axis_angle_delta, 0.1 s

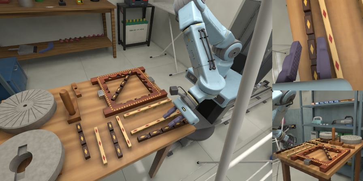R 604 200 69, 77 -6 -64, -7 -100 0, 27. Base. Camera 873 411 492, -36 -63 -68, -89 45 6

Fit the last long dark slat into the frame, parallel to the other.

position: -0.1 0.7 -2.1; rotation: 0.49 0.61 0.62 0.7
